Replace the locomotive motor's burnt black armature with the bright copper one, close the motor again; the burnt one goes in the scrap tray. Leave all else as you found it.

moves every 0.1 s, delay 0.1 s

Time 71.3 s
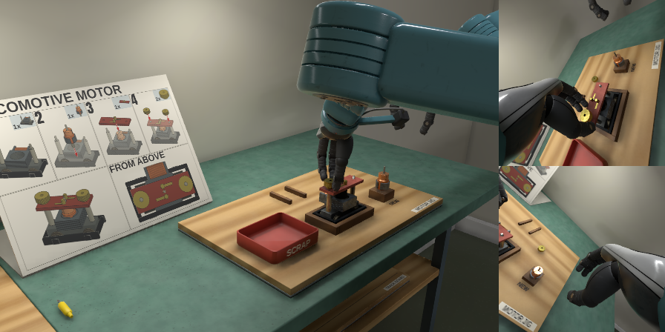C521 R589574506500600500431500573041t515519624i524575625m507575625e669513524 L540587462499600499508499400032t515477624i524429625m506429625e525517372

L498499501501534500500
L499501500500534500500e498535502
L500501500500539500500e501547510
L500501500500545500500
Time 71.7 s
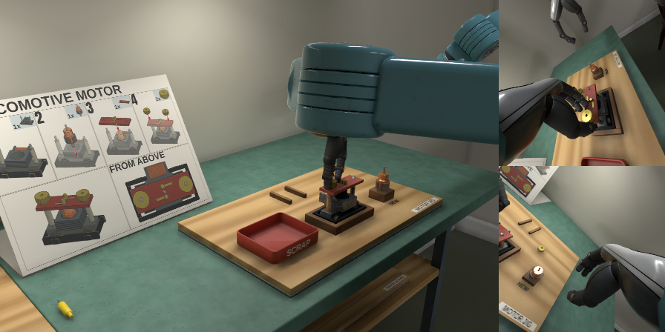C521 R589574506500600500431500573041t515519624i524575625m507575625e669513524 L539587462500600499459499409032t515477624i524429625m506429625e524525371

L500501500500550500500
L501500500500554500500t500499500
L501502500500548500500t500495500i500505500m500504500
L500502501500537500500
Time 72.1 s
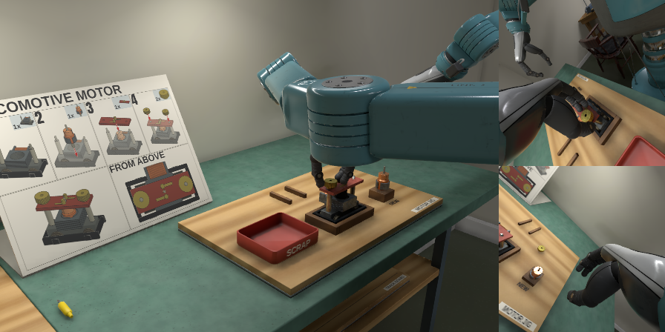C521 R589574506500600500431500573041t515519624i524575625m507575625e669513524 L540587462501600501405501468030t515475624i524431625m506430625e531537390

L500502500499523501500t500495500i500505500m500504500
L500500500499510502500t500501500i500505500m500504500
Lt500501500m500504500
Lt500499500i499500500m500499500
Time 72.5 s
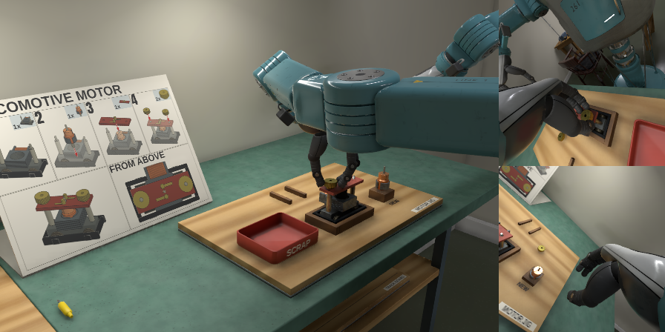C521 R589574506500600500431500573041t515519624i524575625m507575625e669513524 L540588462501600500401501489022t515474625i524437625m506435625e536537397

Lt500492498i499502499m500501499
L500501500500493500500t501485496i499506498m500505498
L500501500500482500500t502479494i499509497m499509497e488501479
L500501500500467501500t502481494
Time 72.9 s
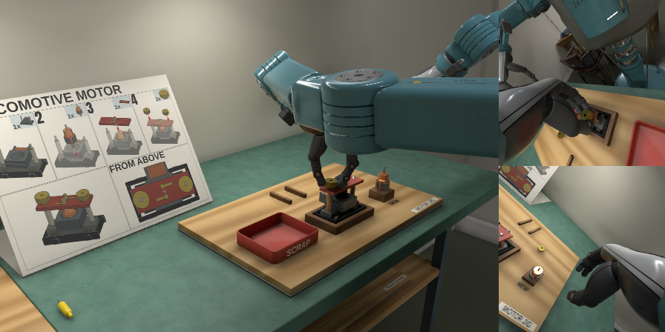C521 R589574506500600500431500573041t515519624i524575625m507575625e669513524 L540588462500600500402500481018t515471624i524438625m506437624e535537396

L500501500500454501500i499509497e477498452
L500501500501449500500
L500500500501451499500m500505498e485487460
L500500500501454499500
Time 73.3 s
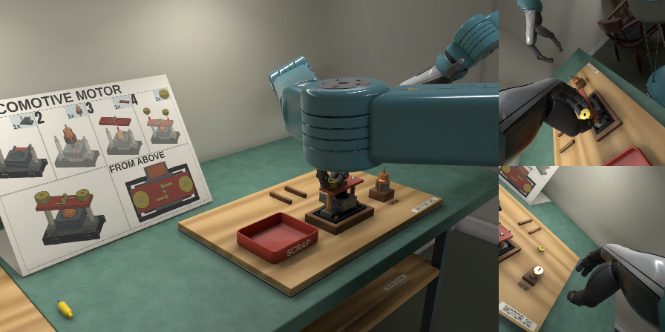C521 R589574506500600500431500573041t515519624i524575625m507575625e669513524 L539588462499600500441499419016t514470624i524438625m506438624e525534374

L500501500500458499500e495475482
L500501500500461499500e498479491
L501501500500462500500e499493495
L501501500500461500500
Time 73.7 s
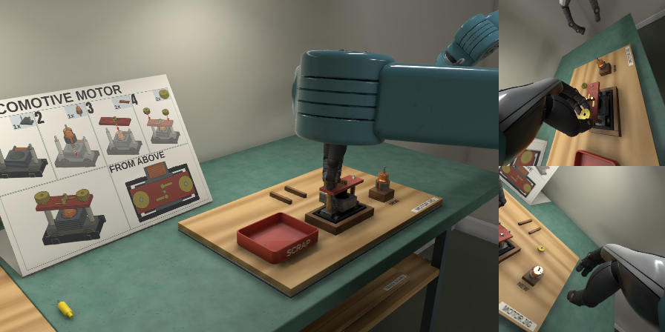C521 R589574506500600500431500573041t515519624i524575625m507575625e669513524 L540588462500600499497499400016t514469624i525438625m506437624e524527369

L500500501500459500500
L499500501500455500500
L499500501500449500500t505483495m500507497
L499500501500445500500
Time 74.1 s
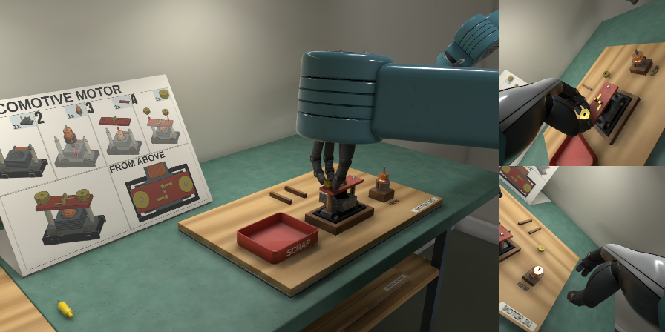C521 R589574506500600500431500573041t515519624i524575625m507575625e669513524 L540588462500600500559499419016t514469624i525438625m506437624e525528376

L499500501500444500500e517504544
L499500500500443501500
L500501500499443501500e525507546
L500501500499444500500e528496545
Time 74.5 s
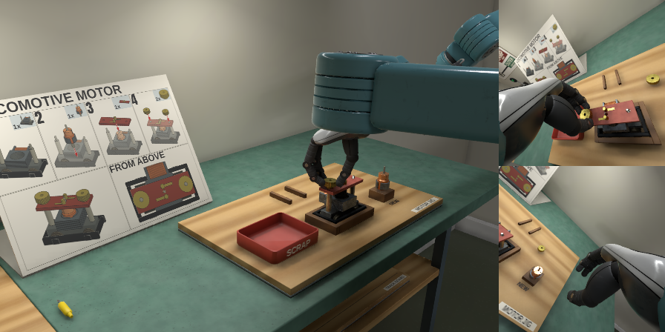C521 R589574506500600500431500573041t515519624i524575625m507575625e669513524 L540588463500600501599500490016t515469624i525438625m506437624e533531394

L500501499498444500500e531484542
L500500499499443500500e531491537
L500500500499443500500
L500500500499450500500e528508526
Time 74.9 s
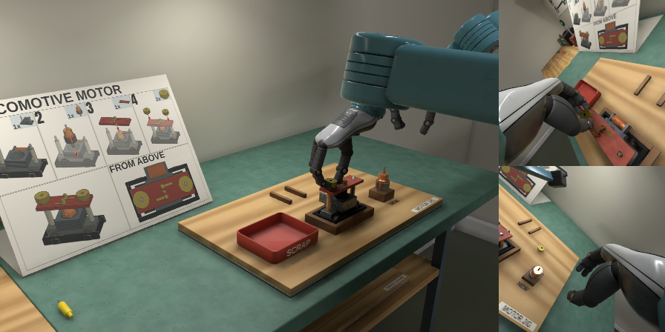C521 R589574506500600500431500573041t515519624i524575625m507575625e669513524 L540588463500600501581500559016t516469624i524438625m506437624e543527407

L500500499500462500500e521501519
L501499499500477500500t501491498i499505499m500503499
L500499499500491500500t499500500i500501500m500500501
L500499499500505500500t500501500i500499500m500499500
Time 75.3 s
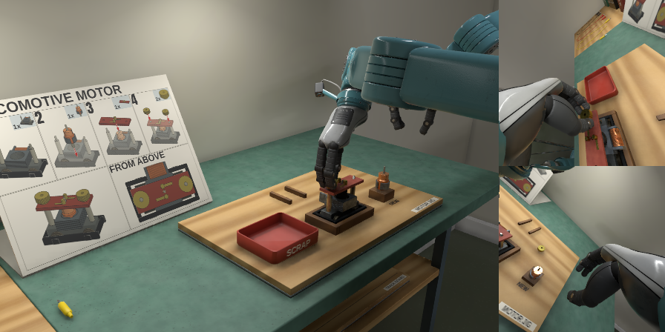C521 R589574506500600500431500573041t515519624i524575625m507575625e669513524 L540588463500600500544500590017t516470624i525438625m506437624e552529415

L500498500500518500500t500501500i500498500m500498500
L500497500500532500500t500501500i500498500m500497500
L500498500500545500500t500502500i500497500m500497500
L500499500500552500500t500505500i500494500m500496500e475482474
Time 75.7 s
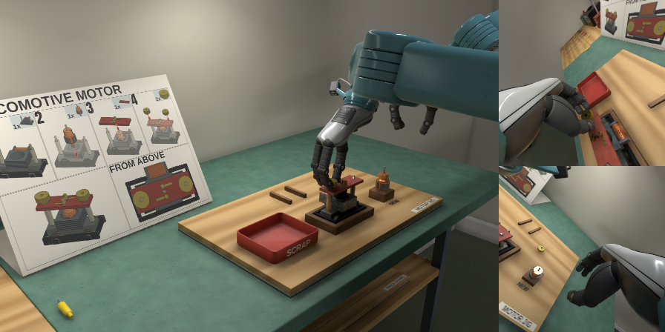C521 R589574506500600500431500573041t515519624i524575625m507575625e669513524 L540587463500600500572500570022t516472624i525436625m506434624e548527412

L500500500500555500500i499495500m500496501
L500500500500555500500i499496500
L500500500500555499500
L500500499500555499500m501499500
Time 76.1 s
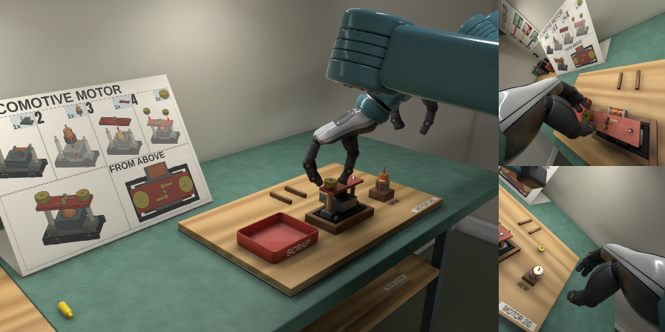C521 R589574506500600500431500573041t515519624i524575625m507575625e669513524 L539587463500600500599500485032t516477624i524430625m506430625e534519395

L501500499500555500500e478492456
L501500500500555500500t499500500
L500500500500555499500
L499500500500550499500e490499468
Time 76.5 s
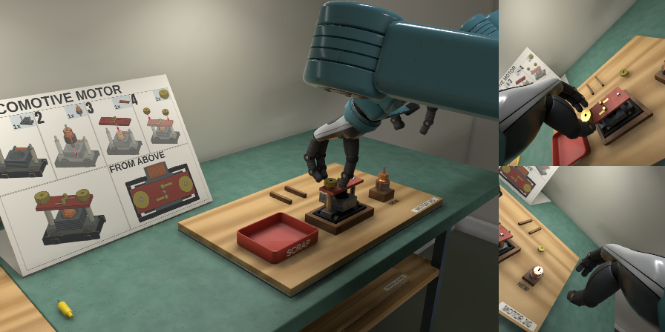C521 R589574506500600500431500573041t515519624i524575625m507575625e669513524 L540587462499600499555500417032t515477624i524429625m507429625e526518377

L499500500500542499500
L499500501500537499500
L499500501500535499500
L498500501501534499500
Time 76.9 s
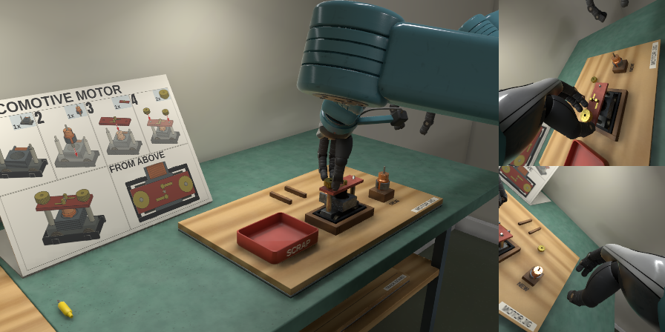C521 R589574506500600500431500573041t515519624i524575625m507575625e669513524 L540587462500600499506499400032t515477624i524429625m507429625e525517371

L499500501501533500500e497524499
L500500501500535500500e499537505
L500500500500541500500e503544513
L500500499500546500500
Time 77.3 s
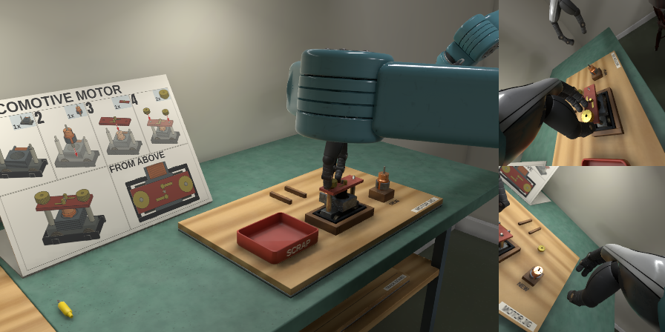C521 R589574506500600500431500573041t515519624i524575625m507575625e669513524 L540587463500600500456500410032t515477624i524429625m507429625e524527371

L500502499500551500500
L500501501500553500500t500498500m500501500
L501502501500546500500t500495500i500504500m500505500
L501502500500535501500
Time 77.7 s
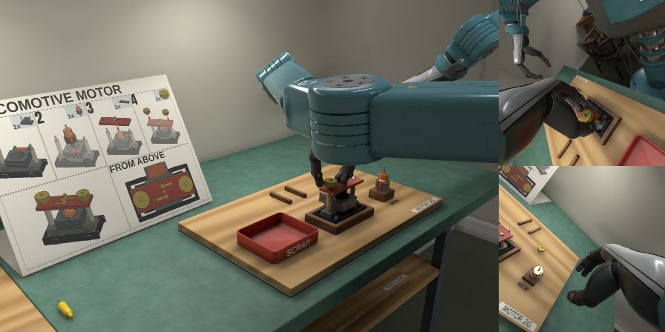C521 R589574506500600500431500573041t515519624i524575625m507575625e669513524 L540587463501600501407501464031t515476624i524430625m507430625e530537386

L500501500500520502500t500495500i500504500m500505500
L500500500499508502500t500501500i500504500m500505500
Lt500501500i500504500
Lt500498499i500499500m499500500
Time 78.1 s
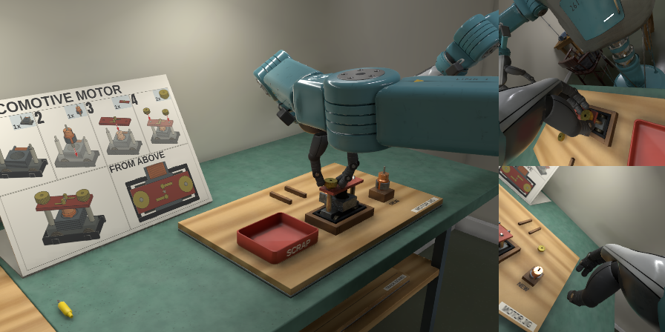C521 R589574506500600500431500573041t515519624i524575625m507575625e669513524 L540588462501600500401501489022t515474625i524436625m507437625e536537397

L499500501500499500500t501491498i500501499m499502499
L499500501500490500500t501489498
L500501500500479501500e484499476
L500501499500465501500t500491498i499502500m500504499
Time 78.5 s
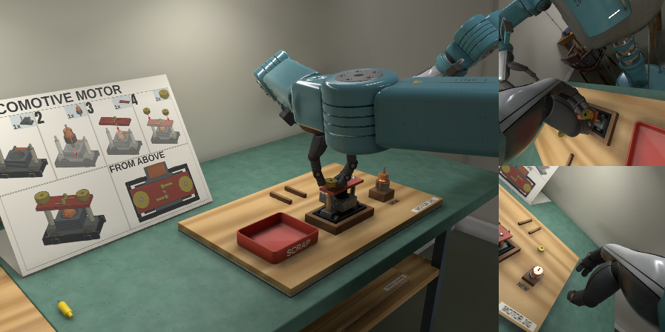C521 R589574506500600500431500573041t515519624i524575625m507575625e669513524 L539588463500600500402500479018t515470624i524436624m506437625e535537395

L500501500500452500500t501490497i499504499m500505498
L501500500501449499500t502488497i499505499
L501500500501451500500t502486496i499506498m500506497e487484461
L501500500500455500500t503484495i499506498m500507497
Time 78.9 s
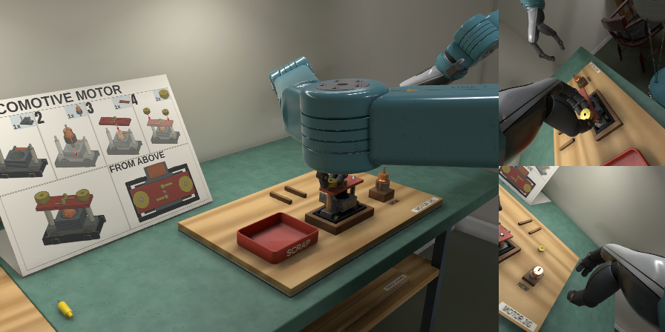C521 R589574506500600500431500573041t515519624i524575625m507575625e669513524 L539588462499600499444499417017t514470624i524437624m506438624e525534374

L501500500501459499500t503483494i499507498e495475483
L501500500501462499500t503482494i499507498m500508497e497483489
L501500500500462500500e499495496
L501500500500461500500
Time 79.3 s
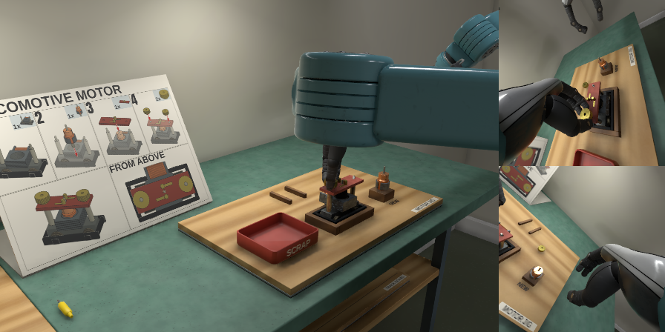C521 R589574506500600500431500573041t515519624i524575625m507575625e669513524 L539588462500600499493499400016t514469623i524437624m506438625e524527369

L501500501501459500500
L501500501500454501500
L500500501500448501500
L500500502500445501500e513503540
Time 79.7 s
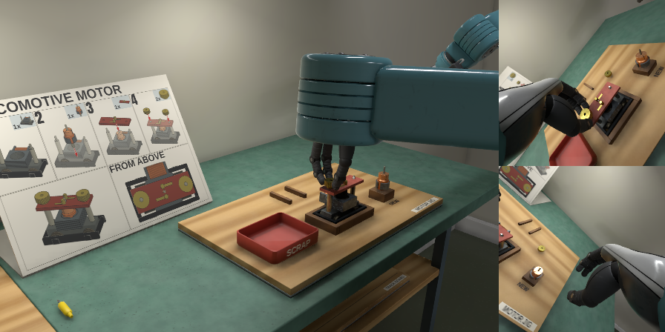C521 R589574506500600500431500573041t515519624i524575625m507575625e669513524 L540588462501600500555499416016t514469623i524437624m506438625e524528373

L500500502500444501500
L500500501499444501500t504483495i499508498e522505547
L500500501499444500500e525504546
L500500501499444501500e529493545
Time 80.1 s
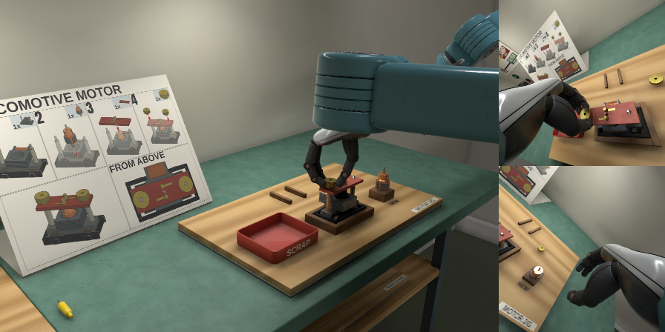C521 R589574506500600500431500573041t515519624i524575625m507575625e669513524 L540588462501600501600499494016t514469624i524437625m506438625e534530395

L500500500499444501500e532485543
L500500500499443501500e532494537
L499500501499444500500
L499500500499452500500e526507524
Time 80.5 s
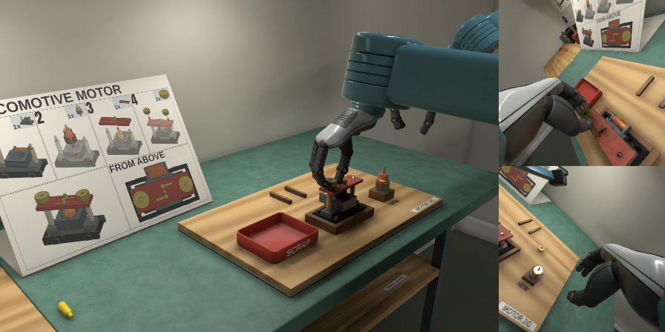C521 R589574506500600500431500573041t515519624i524575625m507575625e669513524 L540588463500600501572499570016t515469624i524437625m506438625e546529410

L500500499499464500500t503484495m500507497e521499518
L500499500500479501500t502493498i499503499m500503499
L499499500500493501500t500501500i500499500m500499500
L499498499500508500500i500499500
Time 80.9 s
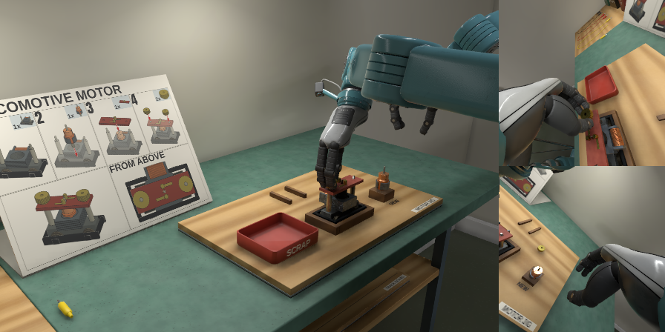C521 R589574506500600500431500573041t515519624i524575625m507575625e669513524 L540588463500600500543500590017t515470624i524436625m506438625e552529415

L499497500500521500500t500501500i500498500m500498500
L500498500500534500500t500501500i500498500m500498500e482495484
L500498500500547500500t500503500i500496500m500496500e477487478
L500499500500553500500t500505500i500496500m500494500e475479473
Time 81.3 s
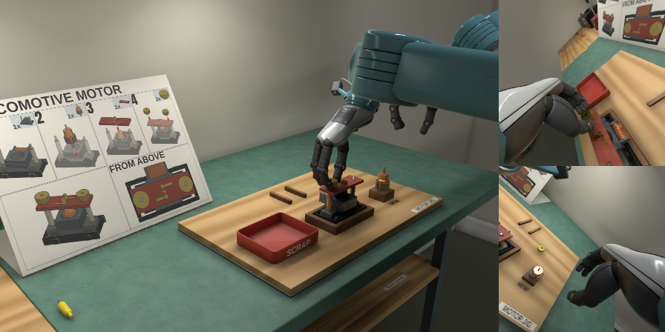C521 R589574506500600500431500573041t515519624i524575625m507575625e669513524 L540587463500600500581500559024t515473624i524433625m506434625e545525409

L500500499500555500500i500496500
L500501500499555500500
L500500500500555500500
L501500500500555499500
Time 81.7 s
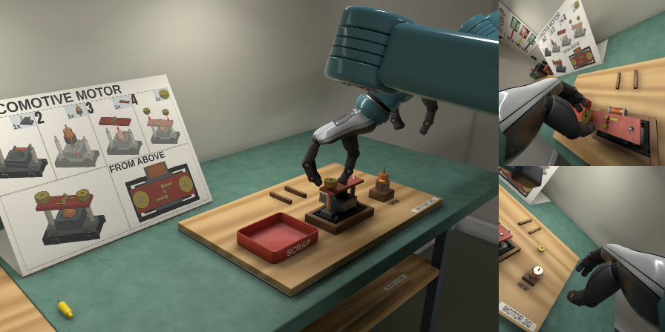C521 R589574506500600500431500573041t515519624i524575625m507575625e669513524 L539587463499600500598501481032t515477624i524430625m506429625e534519394

L501500499500555499500
L500500499500555499500e482497457
L499500500500554499500
L499500500500549499500e492497472
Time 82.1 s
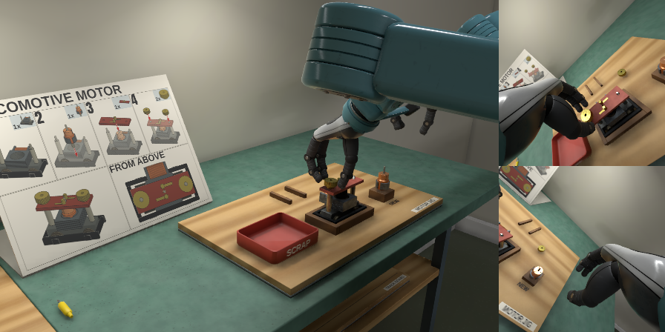C521 R589574506500600500431500573041t515519624i524575625m507575625e669513524 L540587462500600499561500420032t515477624i524429625m506429625e527518380

L499500500500541499500
L499499501501536499500
L499500501501535499500
L498500501500534500500
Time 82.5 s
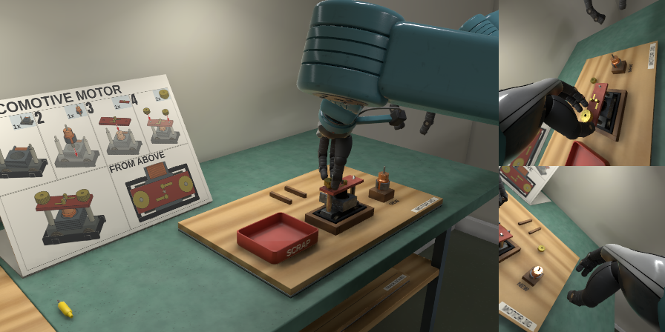C521 R589574506500600500431500573041t515519624i524575625m507575625e669513524 L540587462500600500503500400032t515477624i524429625m506429625e525517371

L499500501500533500500e498526501
L500500501500536500500e499541505
L500500500500542500500e504545515
L500501499500547500500
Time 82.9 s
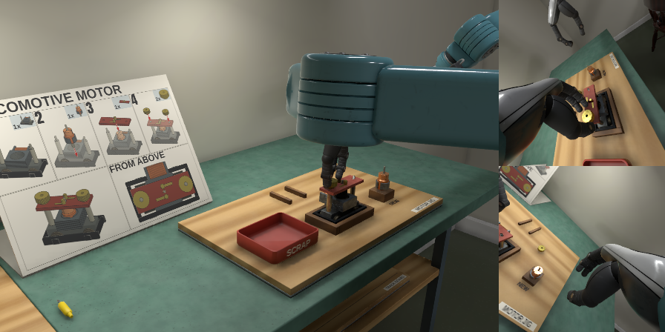C521 R589574506500600500431500573041t515519624i524575625m507575625e669513524 L540587463500600500453500412032t515477624i524429625m506429625e524528371

L500501500500551500500
L501502500500553500500t500497500i499501500m500502500
L501502501500545500500t500495500i499507500m500504500
L500502500500532501500i500508500m500504500
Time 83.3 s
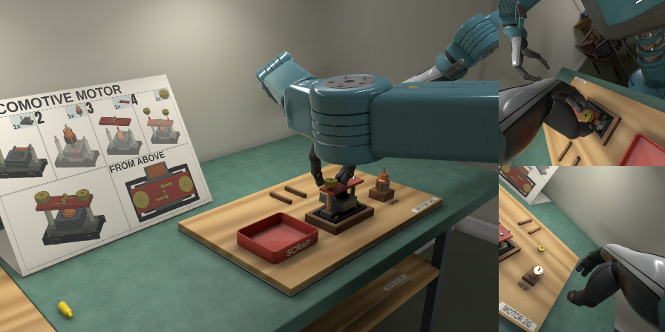C521 R589574506500600500431500573041t515519624i524575625m507575625e669513524 L540587462501600500406501467030t515475624i524430625m506430625e530537387

L500501500500517502500t500496500i500503500m500504500
L500500500t500502500i500503500m500504500
L500500500499501501500t501500500i500499500m500499500
Lt501495499i500501500m500501499
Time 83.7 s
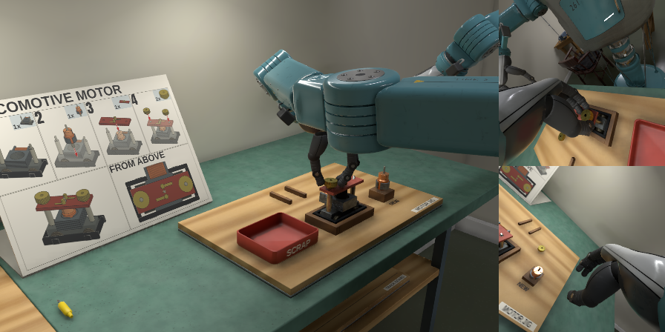C521 R589574506500600500431500573041t515519624i524575625m507575625e669513524 L540588462501600501401501488022t515474624i524436625m506435625e536537397

Lt501487497i499505499m500504498
Lt502481494i499509498m500508497
L500500500500497500500
L500500501500488500500t502482495i499508497m500506498e491498486
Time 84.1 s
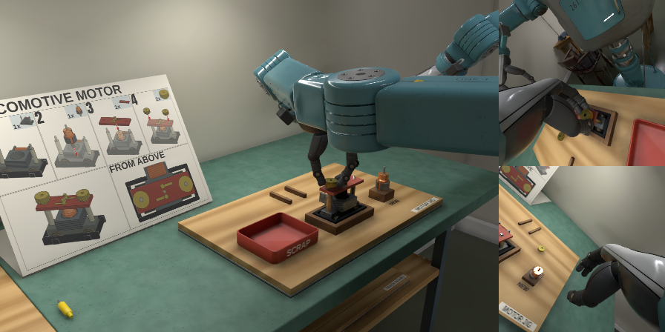C521 R589574506500600500431500573041t515519624i524575625m507575625e669513524 L540588462500600500401500487017t515470623i524438625m506437624e535537396

L500501500500476500500
L500501500500463501500
L500501500500455500500m499506498
L500501500501452500500e483493456
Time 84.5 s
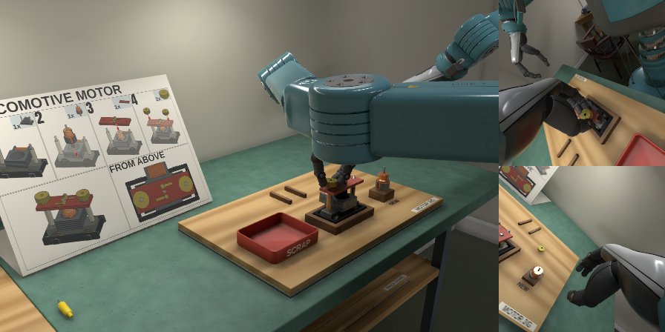C521 R589574506500600500431500573041t515519624i524575625m507575625e669513524 L539588462499600499419499441017t515469624i524438625m506437624e528537381

L500501500501452499500
L500500500501456499500
L500500501500460499500
L500501501500462499500
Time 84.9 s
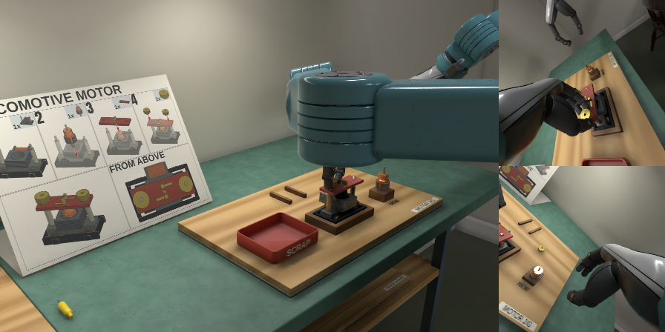C521 R589574506500600500431500573041t515519624i524575625m507575625e669513524 L540588462499600500466500406017t515469624i524437625m506437624e524532371

L501501500500462499500e499501496
L501501500500461500500e500514500
L500501501500457500500
L500500501500454500500
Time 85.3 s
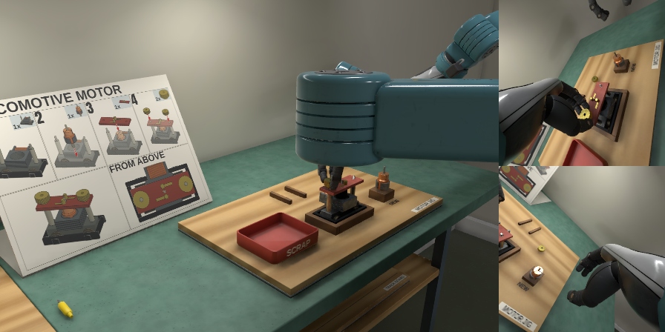C521 R589574506500600500431500573041t515519624i524575625m507575625e669513524 L540588462500600500530500405016t515469624i524437625m506437624e524532370

L499500501500460500500
L499500501500471500500
L500499500500484500500
L500497500
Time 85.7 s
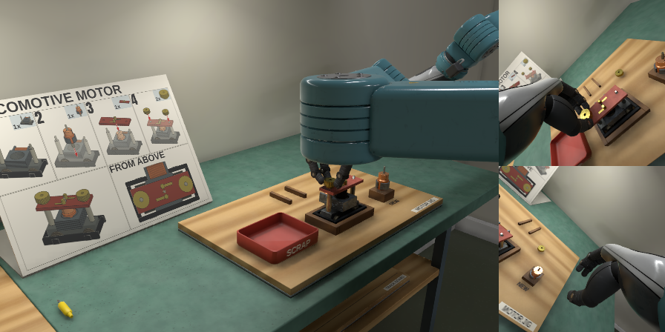C521 R589574506500600500431500573041t515519624i524575625m507575625e669513524 L540588462501600500568500427017t515469624i524437625m506437624e526534377

L500496500
L500496500
L500498500
hold
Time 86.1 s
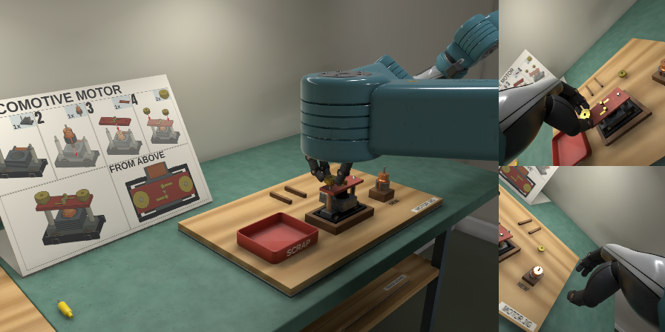C521 R589574506500600500431500573041t515519624i524575625m507575625e669513524 L540586462500600500569500427016t515469624i524437625m506437624e526533377

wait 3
L498498501
L495495503
L487494509
L478495515
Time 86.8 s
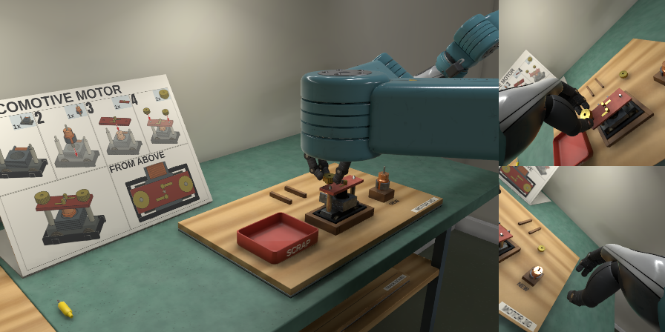C521 R589574506500600500431500573041t515519624i524575625m507575625e669513524 L538585463500600500568500427016t515469624i524437625m506437624e526533378

L468499520e503496509
L463503523
L464511522
L468521520
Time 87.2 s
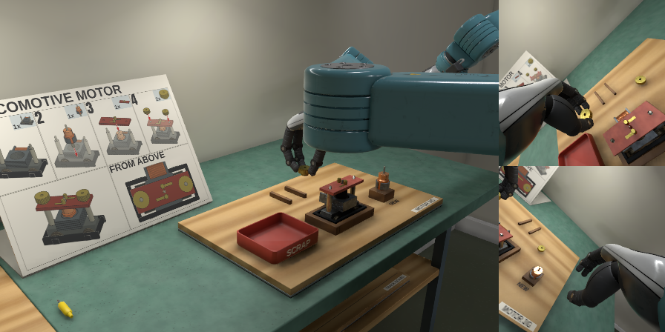C521 R589574506500600500431500573041t515519624i524575625m507575625e669513524 L526585471501600500569499427016t515469624i524437625m506437624e527532381

L474530516
L481535512
L489534507t502484495i498510498m500508497
L495530503e505513506
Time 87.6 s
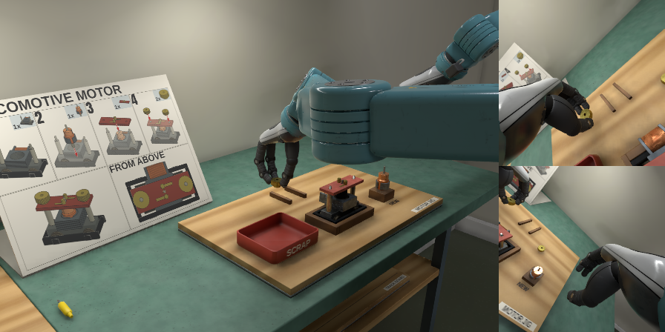C521 R589574506500600500431500573041t515519624i524575625m507575625e669513524 L515596478501600500569499427016t515469624i524437625m506437624e530539387

L499523501
L500516500
L500510500
L500506500
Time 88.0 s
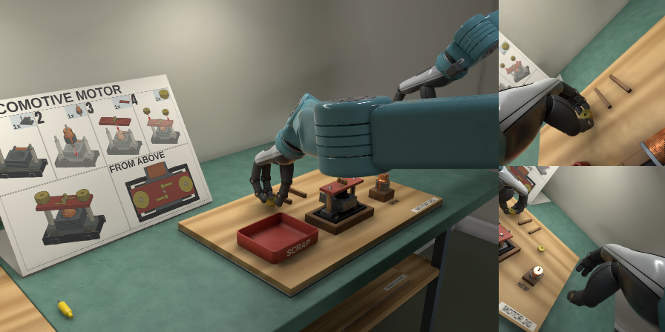C521 R589574506500600500431500573041t515519624i524575625m507575625e669513524 L513607479500600500568500427016t516469624i524437626m506437624e532544389

hold
hold
Rt500497501i499503500m500503500 Lt501488496i498507497m500505498
Lt500496499i499503499m500502499
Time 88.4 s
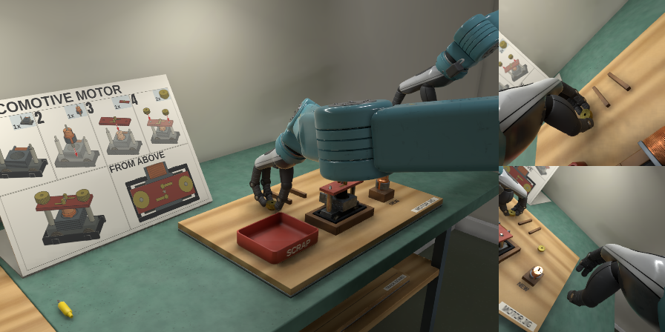C521 R589574506500600500431500573041t515519624i524575625m507575625e669513524 L513608479500600500568500427016t516469624i524437626m506437624e532544389

Rt500498500i500502500 Lt500501500i500499500m500499500
Lt500501500
Lt500501500i500498500m500498500
Lt500502500i500498500m500498500
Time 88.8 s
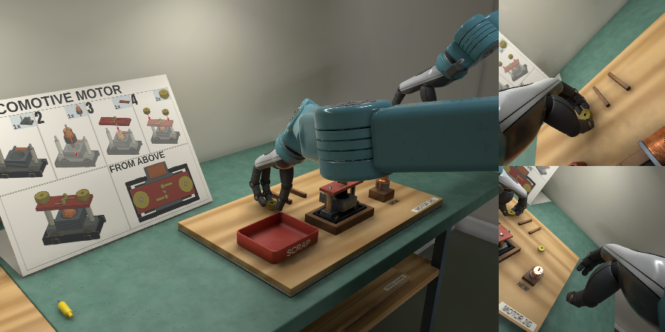C521 R589574506500600500431500573046t515516624i524577625m507578625e669513524 L513608479500600500569500427020t515471624i524436626m506436624e532544389

Lt500506500i500493500m500494500
Lt500510500i500490500m500490501
Lt500508500m500492501
hold
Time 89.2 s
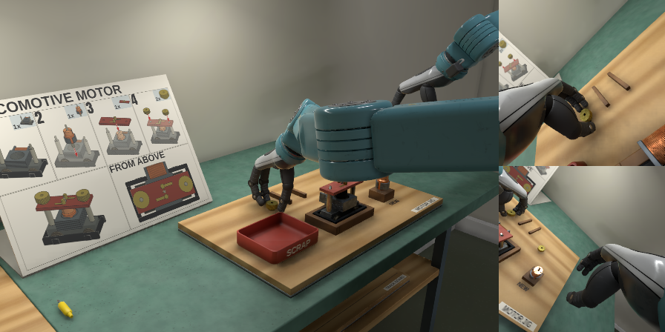C521 R589574506500600500431500573046t515516624i524577625m507578625e669513524 L513608479500600500569500427038t515480624i524426626m506426625e532544389

Li500499500
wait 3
R499500499
R495501496
R489502492 L500499500
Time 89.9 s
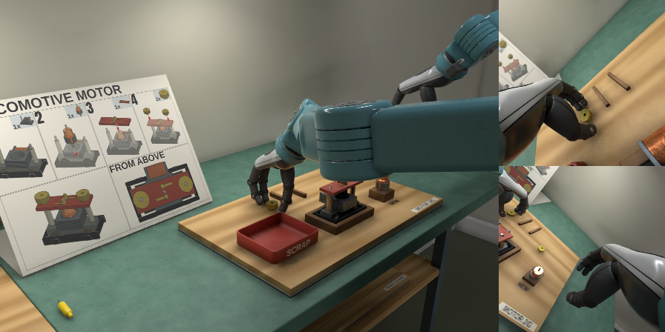C521 R589574505500600500431500573046t515516624i524577625m507578625e669513524 L513608479500600500568500427041t515481624i524425626m506425625e532544389

R480503484 L500494500
R471504476 L500487499
R465505472e451497489 L499478494
R463505470e449497484 L498471489
